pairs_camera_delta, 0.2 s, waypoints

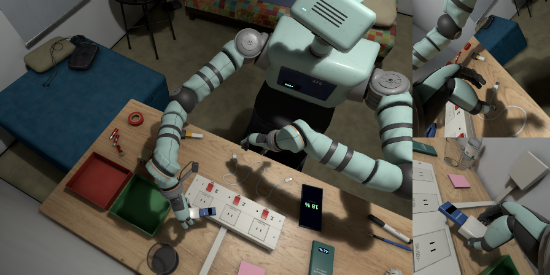R -51 236 783, 19 45 87, 17 86 -48, 30, tips 13 16 105, 20 59 105, 5 59 105. L 164 42 875, 0 51 86, 91 35 -21, 41, tips 13 -13 105, 20 -66 106, 6 -66 105. Camera 881, 0 -51 -86

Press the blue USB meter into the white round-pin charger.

R: position x=-5 y=+24 z=+10 rotation rx=+0.1 ry=+3.6 rz=+6.0 grip=-15 thumb thumb_x=+2 thumb_y=+25 thumb_z=-7 index index_x=-1 index_y=-12 index_z=-3 middle middle_x=+0 middle_y=-12 middle_z=-4 | L: thumb thumb_x=+0 thumb_y=+0 thumb_z=+0 index index_x=+1 index_y=+0 index_z=+0 middle middle_x=+0 middle_y=+0 middle_z=+0
